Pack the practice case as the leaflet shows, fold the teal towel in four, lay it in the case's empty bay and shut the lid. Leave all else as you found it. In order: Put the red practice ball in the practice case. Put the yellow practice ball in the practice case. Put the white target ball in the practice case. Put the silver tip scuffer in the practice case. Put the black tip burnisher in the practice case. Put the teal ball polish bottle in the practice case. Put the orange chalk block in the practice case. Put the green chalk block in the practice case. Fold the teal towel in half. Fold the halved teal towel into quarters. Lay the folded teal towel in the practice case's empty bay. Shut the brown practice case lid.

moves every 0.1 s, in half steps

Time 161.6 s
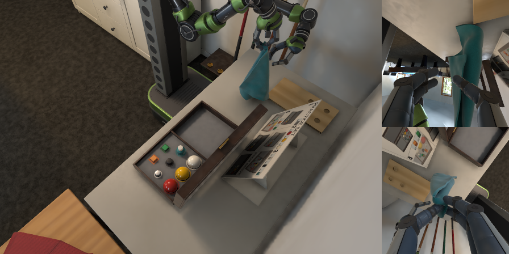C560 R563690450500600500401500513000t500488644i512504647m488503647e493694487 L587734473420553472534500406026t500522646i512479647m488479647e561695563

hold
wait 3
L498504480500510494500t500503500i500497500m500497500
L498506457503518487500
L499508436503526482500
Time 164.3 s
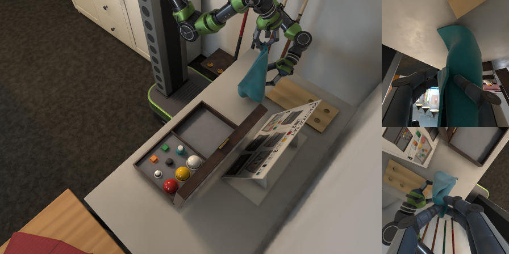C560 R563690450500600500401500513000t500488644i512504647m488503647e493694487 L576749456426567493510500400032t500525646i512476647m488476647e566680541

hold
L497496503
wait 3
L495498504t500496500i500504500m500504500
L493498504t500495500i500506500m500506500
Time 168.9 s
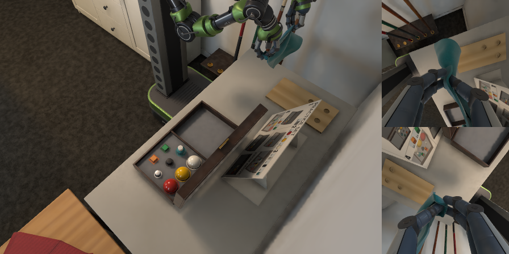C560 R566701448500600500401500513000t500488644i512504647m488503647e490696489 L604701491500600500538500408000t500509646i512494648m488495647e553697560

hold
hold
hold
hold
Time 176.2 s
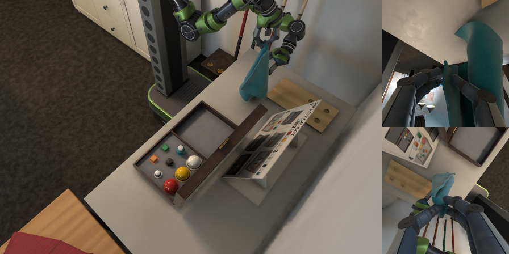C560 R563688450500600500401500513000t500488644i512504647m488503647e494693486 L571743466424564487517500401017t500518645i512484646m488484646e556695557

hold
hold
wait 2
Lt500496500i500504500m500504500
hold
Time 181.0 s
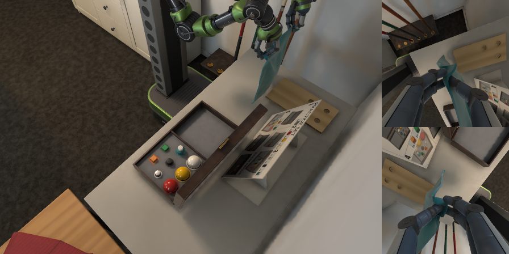C560 R566701449500600500401500513000t500488644i512504647m488503647e490696489 L604701490500600500539500408000t500507645i512495647m488496646e553697560

hold
hold
hold
R480512518 L477512521498500499500
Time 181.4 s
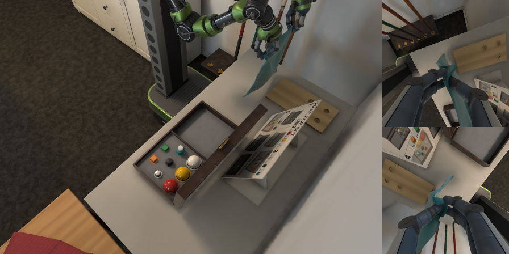C560 R566701449500600500401500513000t500488644i512504647m488503647e490696489 L604701490500600500539500408000t500507645i512495647m488496646e553697560

R462524536 L456526542493500496500
R442536554 L434542560490500494500
R430542563 L422548572490500493500
R427546566 L417554575492500494500
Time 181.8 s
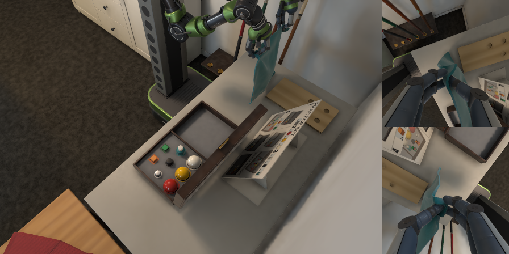C560 R558707457500600500401500513000t500488644i512504647m488503647e482701495 L595708499503600495539494408000t500507645i512495647m488496646e544704570

R427552566 L419558575493500496500
R429556564 L422564570495500497500
R430560561 L426568569495500497500
R432562561500500500500 L429568566486500494500
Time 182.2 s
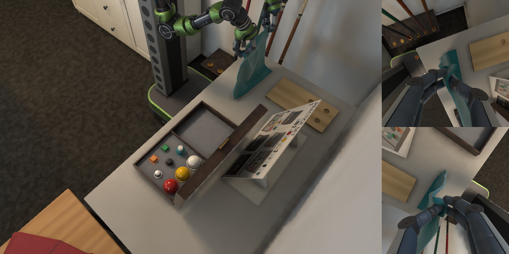C560 R546716467500600500401500513000t500488644i512504647m488503647e468707504 L582718510505600492538491408000t500507645i512495647m488496646e530709588

R432564561499500496500 L432566563471502487500
R432566561498500494500 L436564562460502484500
R432566561498500492500 L438562561455502481500
R434568560498500492500 L438562559453500480500
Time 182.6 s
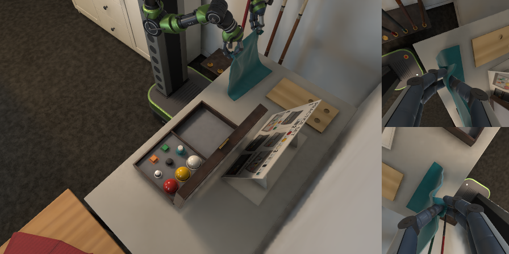C560 R536727477503600499401503513000t500488644i512504647m488503647e450709514 L572729519513595472535469412000t500507646i512495647m488496646e511707613

R437566557497500490500 L439562557453500480500
R445560549 L448554550460498482500
R453550540500500492500 L458546543465498485500
R460542534500500494500 L465538537471498487500
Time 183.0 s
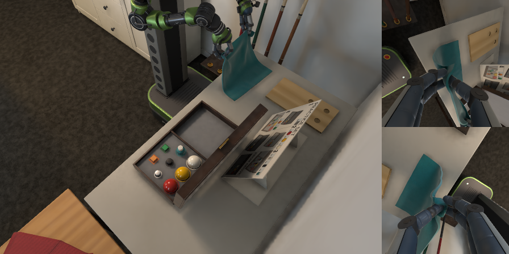C560 R527736484508600498401508512000t500488644i512504647m488503647e433708523 L564737527522585452531447421000t500507646i512495647m488496646e494696633

R465538531500502494500 L469536531474498489500
R468534528498502494500 L473532528476498490500
R470530527 L477530527479500491500
R472528525499500496500 L478528527481498493500
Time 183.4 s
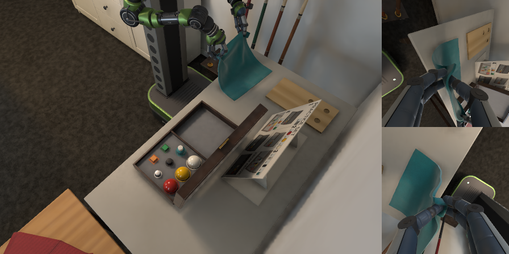C560 R522742489510599497401511513000t500488644i512504647m488503647e423705527 L560743531526577442528436428000t500507646i512495647m488496646e488690640

R474526524499500496500 L477526523483500492500
R474530524499500496500 L475528524481500491500
R467536530498500494500 L471536529476500488500
R460544536498500494500 L466540534469498486500
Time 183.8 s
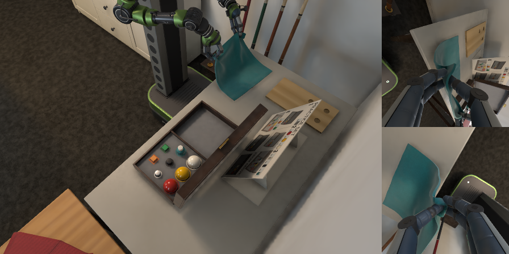C560 R518747493513599497402513513000t500488644i512504647m488503647e415702529 L555748535529569433524427436000t500507646i512495647m488496646e484687643

R455548540498500492500 L463546539465498485500
R455548540498500492500 L462548544462496484500e491498496
R463538531 L469540538469496486500e495504489
R476524519 L480526524
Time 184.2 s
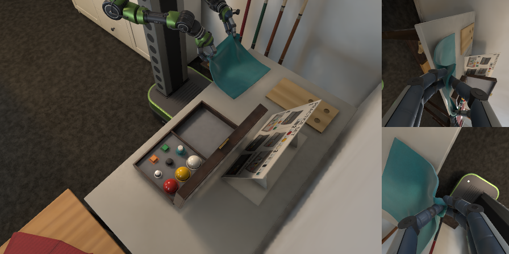C560 R511754499516599496402517513000t500488644i512504647m488503646e404697529 L549754541535552422519415451000t500507646i512495647m488496646e483686643

hold
L499504502498500499500
hold
hold
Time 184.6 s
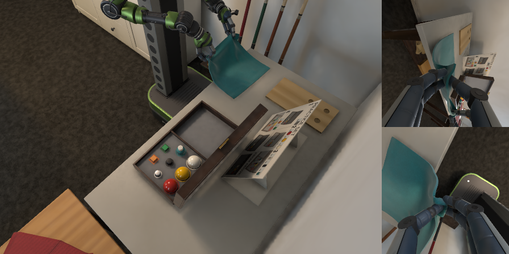C560 R510755500517599496402517513000t500488644i512504647m488503646e402695529 L549755542536550421518414453000t500507646i512495647m488496646e483686643

hold
hold
R502500499
R504502499 L501500498
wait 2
R501500498
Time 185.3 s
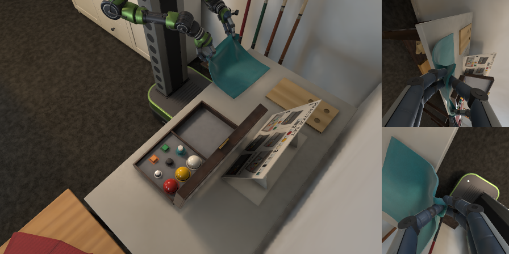C560 R511755500517599496402517513000t500488644i512504647m488503646e402696529 L549755541536550421518414453000t500507646i512495647m488496646e484686643

hold
hold
R512502490504500505500 L509502489512502507500e481500483
R522506483509502510500 L517504481527504515500e474502474
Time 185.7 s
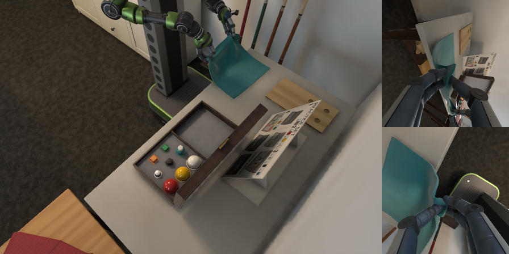C560 R511755499516599496402516513000t500488644i512504647m488503646e403696529 L549755541535551422518414452000t500507646i512495647m488496646e483686643

R532508474513502515500 L528504473539506520500
R534510472514504519500 L532504472544504523500
R532508472514502519500 L533502476541504520500
R530508475511502518500 L529500479538502518500
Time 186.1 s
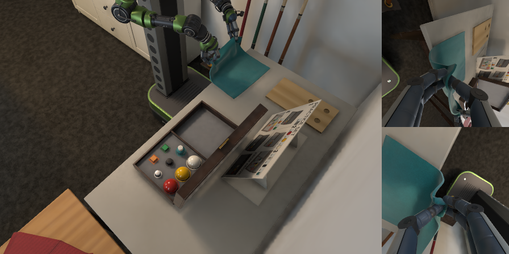C560 R516757495507600503401507515000t500488644i512504647m488503647e415702529 L553757537525571434525429434000t500507646i512495647m488496646e482688639

R527506478511502516500 L528500480533502516500
R525506478510504514500 L524500481532502516500
R525506478510504514500 L523500479532502516500
R527508478511502516500 L523502479534502517500
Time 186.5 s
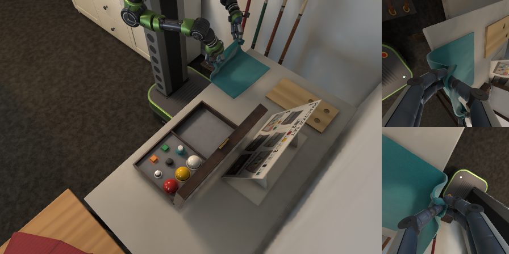C560 R520758492499600509401497517000t500488644i512504647m488503647e425706526 L556757534517583448529445422000t500507646i512495647m488496646e486692636

R530508475511502518500 L527504478538504518500
R532508472514502519500 L533506476541504522500
R533510470514504519500 L535508476546502522500
R535510469514504521500 L534508474548502524500
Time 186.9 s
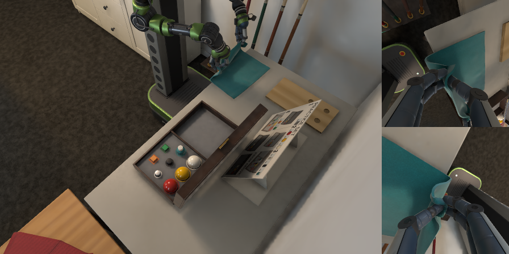C560 R524760488489598516402486517000t500488644i512504647m488504647e437708521 L561758530506594466532466411000t500507645i512496647m488496646e495699628

R536512471514504521500 L534506474548502522500
R533512470514504519500 L534506472546504522500
R533514470513502517500 L532506472546504522500
R531514470513502515500 L531506470546504524500
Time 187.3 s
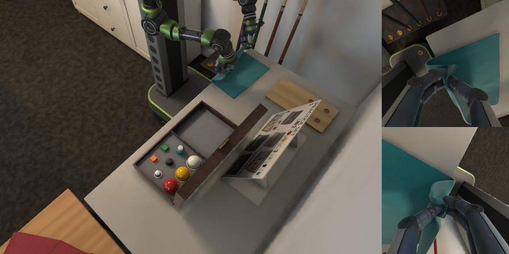C560 R530762483479595524405474518000t500488644i512504647m488504647e449709514 L566760526494599491532494406000t500507645i512495647m488496646e509706614

R533516468512500513500 L529506471546504524500
R531516469511500511500 L531508469546504522500
R530518467509500510500 L532510466544506523500
R529518469508500508500 L539516460539504522500
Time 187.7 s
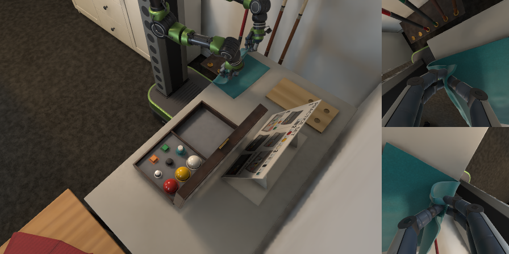C560 R535765478472591530407466516000t500489644i512504647m488504647e460709508 L571762522481597517529522407000t500507645i512495647m488496647e523709597

R529520469508500508500 L549522451531504522500
R527518470510500507500 L555530443526502520500
R525516472508502508500 L554532441522500519500
R519512478506502507500 L546528450516500514500
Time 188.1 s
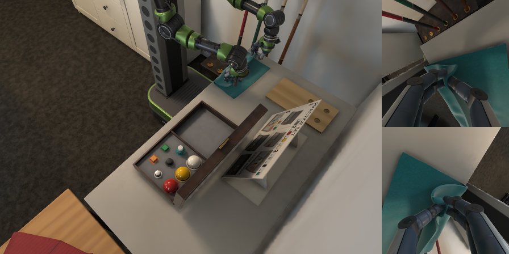C560 R540768473468588535409461514000t500489644i512504647m488504647e469707502 L579766513470589533524541412000t500507645i512495647m488496647e538707578

R511508489 L529518469
R503502495502500501500 L513508486503500503500
hold
hold
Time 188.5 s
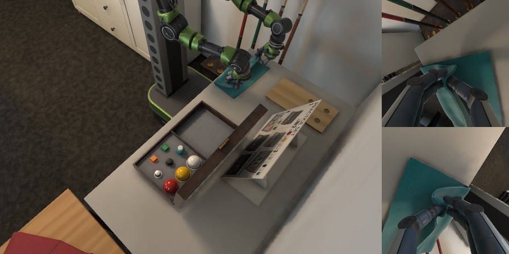C560 R541769471466587537410459513000t500489644i512504647m488504647e472706500 L582769509466586537522546414000t500507645i512495647m488496647e543704572

hold
R500500500 L500498500
hold
R500502500 L505498495
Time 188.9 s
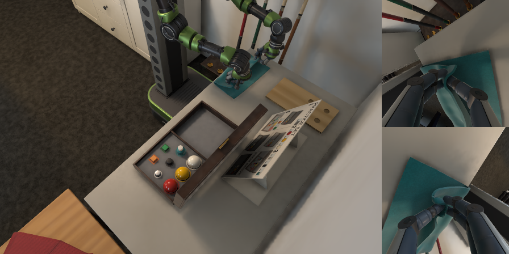C560 R541769471466587537410459513000t500489644i512504647m488504647e472705500 L582769509466587537522545414000t500507645i512495647m488496647e543704571

R500506500 L515500481
R502512499 L526504468
R503518497 L532510460
R505520496 L533518462
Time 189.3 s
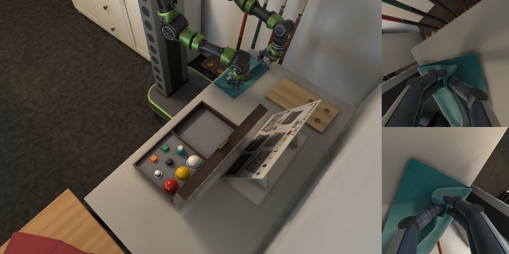C560 R542771471466587537410459513000t500489644i512504647m488504647e472705500 L586769505466587537522545414000t500507645i512495647m488496647e547702567

R505520496 L530524467
R503516497 L522524475
R502510499 L513516486
L507508494
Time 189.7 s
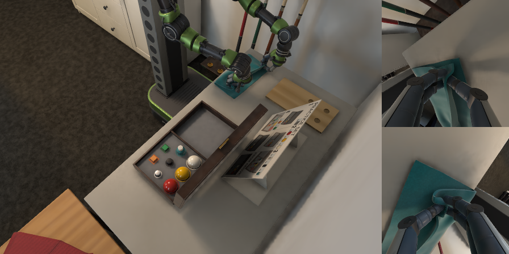C560 R543774470466586537410459513000t500489644i512504647m488504647e474705499 L590773500466586537522546414000t500507645i512495647m488496647e552698561

hold
L500500500
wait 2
Rt500512494i500492494m500492494 Lt500487492i500510494m500508495
R498500501t500494499i500511499m500511499 Lt500508499i500490499m500489500
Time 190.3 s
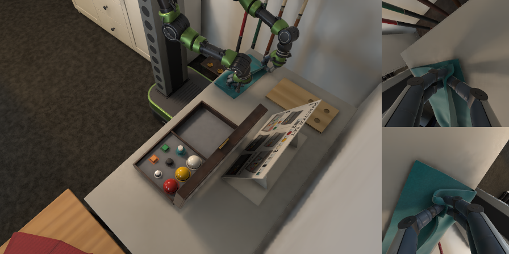C560 R543774470466587537410459513000t500489644i512505647m488504647e474705499 L590774500466587537522545414000t500507645i512495647m488495647e552698561

Rt500478501i500526500m500525500 Lt500523500i500475499m500474500
Rt500474502i500525500m500525500 Lt500529501i500475500m500475501
Rt500475501i500523500m500524500 Lt500524501i500476500m500477500
Rt500482501i500512500m500513500 Lt500516500i500487500m500488500
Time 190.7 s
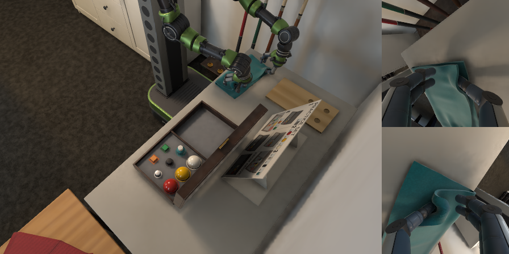C560 R543773470466587537410459513043t500469644i512530646m488529646e474705499 L590773500466587537522545414040t500528645i512471647m488471647e552698561

Rt500485500m500506500 Lt500514501i500494500m500494500
Rt500487501 Lt500513501
Lt500513501
Lt500513501
Lt500514501
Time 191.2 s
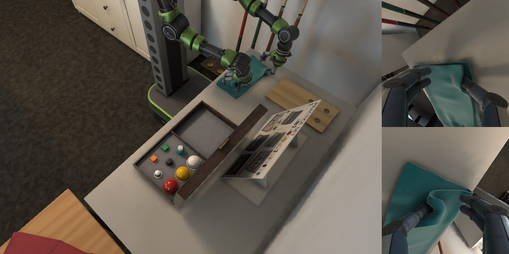C560 R542773470467587537409460513055t500464644i512535646m488535646e474705499 L590773500467587536522545413051t500533644i512465646m488465647e552698561

Rt500489502
Lt500514501
hold
R502504499490500493500t500490502 L501504498492500492500t500514502
R503502497476500482500 L503502497479500479500
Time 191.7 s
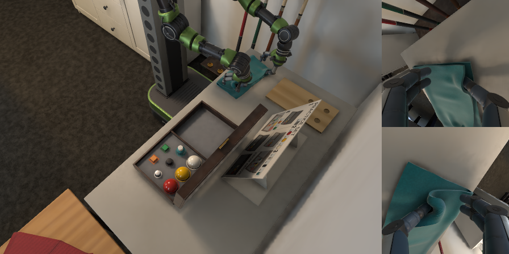C560 R543773470469588535409462514055t500463646i512535646m488535646e473705499 L591773500468589534523542412054t500536645i512465646m488465647e552698561

R505500495465500470500 L505500495469500469500
R507498494461500465500 L503498497463500465500
R513496486467500470500t500493500 L511492489469500469500
R523494477476500480500t500497499 L521484478477500477500t500503500
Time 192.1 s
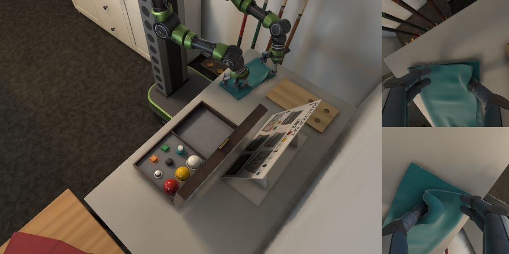C560 R545773468485597517404482520063t500455647i512535646m488535646e463708506 L593772498485597517529521406065t500547646i512465646m488465647e543704572

R530494467487500489500t500502499 L528474467486504487500t500496500
R537496461t500507499 L531468464490510494500t500491500
R539492456t500508499 L527458472491526498500t500490499
R543482453 L518450482487542499500
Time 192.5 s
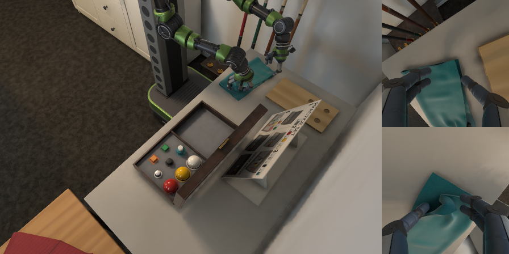C560 R551772461488598513403485520057t500462645i512535646m488535646e466707504 L598767492489599512522514403056t500538646i512465646m488465647e545703570

R538466458499492496500 L503450497485556500500
R531448464496480495500 L491456511484562500500
R510436476496464493500 L478474525484564500500
R487430483495450491500 L469488536484564500500
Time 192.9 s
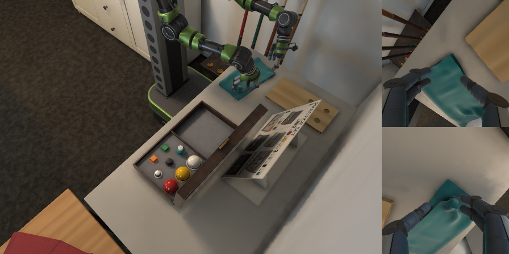C560 R555764456489599510401488509055t500463645i512535646m488535646e472705500 L596761494493600506488505401054t500537645i512465646m488465647e545704572

R452438491497442488500 L462500544484564500500
R422450497497436488500 L459506547484564500500
R402462498497436488500 L456508550484564500500
R396468500497434488500 L456510550484564500500
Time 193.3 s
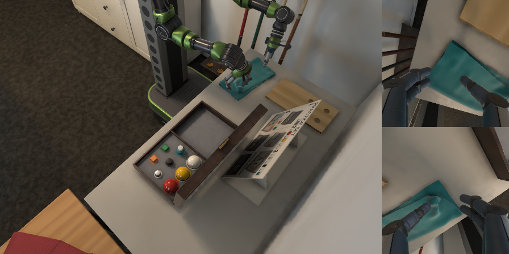C560 R544756454493600505403494475055t500463645i512535646m488535646e465707502 L590762501494600499454497411054t500537645i512465646m488465647e541706578

R394470499497436488500 L456508550484564500500
R394472499497436488500 L458510549484562500500
R398474500497440490500 L469506538488548501500
R409476501496444493500 L481504522
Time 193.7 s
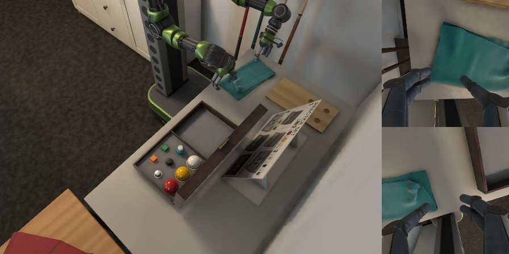C560 R527752454499600501418499443055t500463645i512535646m488535646e457709506 L584763508493599493429490431054t500537645i512465646m488465647e537708583

R434482502499460496500
R463490500499476498500
hold
hold
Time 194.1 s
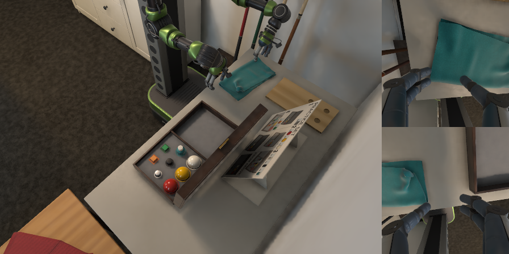C560 R521750454500600500427500432055t500463645i512535646m488535646e454709508 L583764508492599493427489433054t500537645i512465646m488465647e537708583

hold
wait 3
R497498503 L499498502
L499498504
hold
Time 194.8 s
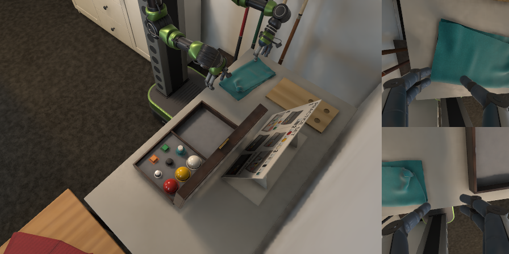C560 R521750454500600500427500432055t500463645i512535646m488535646e454709508 L583763508492599493427489432054t500537645i512465646m488465647e537708583

hold
hold
R520504505500488500500t500502500i500498500m500498500 L498500501
R544510510500474500500t500511500i500489500m500489500
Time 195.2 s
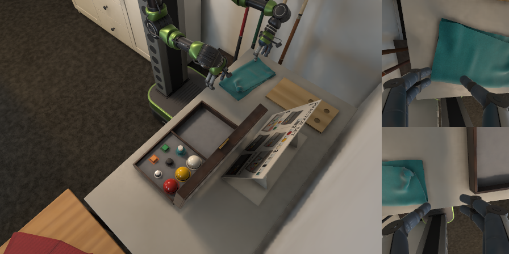C560 R522751454500600500429500430053t500464645i512534646m488534646e454709508 L583763509492599493427489432054t500537645i512465646m488465647e537708583

R566516513500462500500t500512500i500488500m500488500
R575518516500456500500t500502500i500498500m500498500
R577518516500454500500t500509498i500493499m500493499
R578516518499454498500t500502500i500498500m500498500
